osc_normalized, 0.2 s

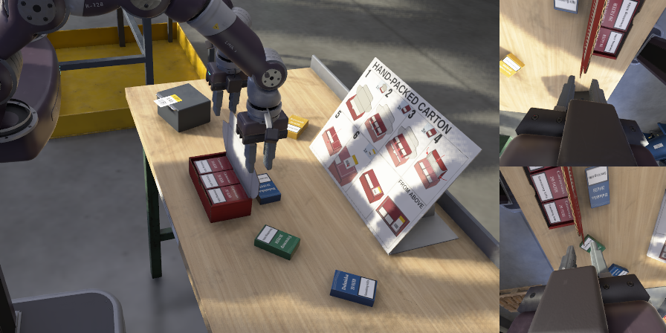R 552 -205 171, 1 0 -100, 99 10 1, 30. L 526 24 172, -3 12 -99, -99 -13 2, 30. Base. Camera 267 -1070 858, 23 76 -61, 97 -24 7

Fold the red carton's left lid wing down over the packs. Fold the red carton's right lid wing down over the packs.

[-0.003, 0.000, 0.002, 0.000, 0.000, 0.000, 0.36, 0.009, -0.001, -0.003, 0.005, 0.007, -0.025, 0.36, 0.000, 0.000, 0.000]
